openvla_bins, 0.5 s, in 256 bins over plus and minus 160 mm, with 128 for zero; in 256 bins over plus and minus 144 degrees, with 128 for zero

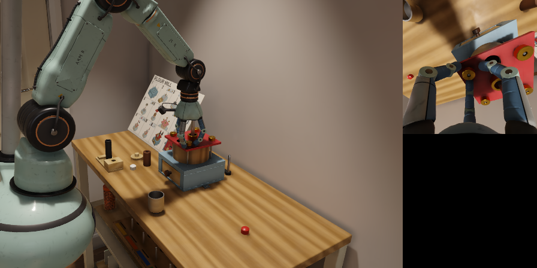R -48 27 1241, -5 93 36, 35 -32 88, 39, tips 0 -27 146, 24 14 146, -24 13 146. Base. Camera 641, 5 -93 -36

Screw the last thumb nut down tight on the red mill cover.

135 128 125 129 121 125 51 128 131 128 124 126 128 132 127 128 128 128 128
